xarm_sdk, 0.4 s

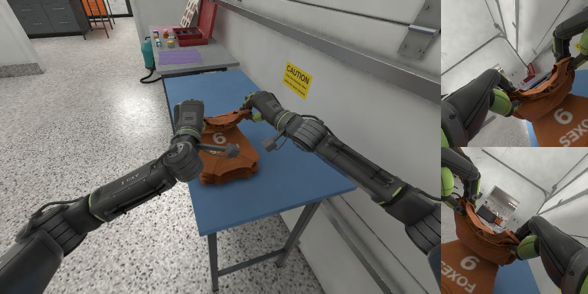R 647 -74 943, 64 46 -61, 50 35 79, 0, tips 17 35 125, 21 51 126, 4 49 124, -13 47 122, -28 88 110. L 602 64 950, 79 2 -61, -61 -1 -79, 2, tips 15 -30 124, 21 -47 125, 6 -48 126, -12 -46 122, -28 -88 110. Base. Head 0 42. Camera 107 -1 1278, 74 0 -67, 0 -100 0
right.set_servo_cartesian([646.9, -73.7, 942.9, 127.9, -0.2, 125.2])
right.set_gripper_position(0)
right.move_thumb(16.6, 35.5, 124.7)
right.move_index(20.8, 50.6, 125.7)
right.move_middle(4.0, 49.0, 124.1)
right.move_ring(-12.7, 46.6, 121.9)
right.move_little(-27.9, 87.8, 109.7)
left.set_servo_cartesian([602.4, 63.8, 950.5, -127.8, 0.1, -88.7])
left.set_gripper_position(19)
left.move_thumb(15.0, -30.4, 123.7)
left.move_index(21.5, -47.1, 124.6)
left.move_middle(5.7, -48.0, 125.8)
left.move_ring(-12.5, -46.4, 121.9)
left.move_little(-27.6, -87.7, 109.7)
base.move(0.0, 0.0, 0.0)
head.move(0.1, 41.9)

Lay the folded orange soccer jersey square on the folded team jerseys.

right.set_servo_cartesian([618.9, -85.2, 929.0, 125.2, -0.2, 125.2])
right.move_thumb(20.0, 74.3, 103.8)
right.move_index(18.7, 27.1, 113.5)
right.move_middle(4.9, 40.6, 119.3)
right.move_ring(-12.7, 46.8, 121.9)
right.move_little(-27.5, 88.4, 109.8)
left.set_servo_cartesian([574.5, 54.4, 932.9, -125.0, 0.0, -88.3])
left.set_gripper_position(0)
left.move_thumb(19.7, -66.4, 106.6)
left.move_index(18.1, -27.2, 114.2)
left.move_middle(5.0, -36.1, 118.9)
left.move_ring(-12.5, -46.5, 121.9)
left.move_little(-27.4, -88.3, 109.8)
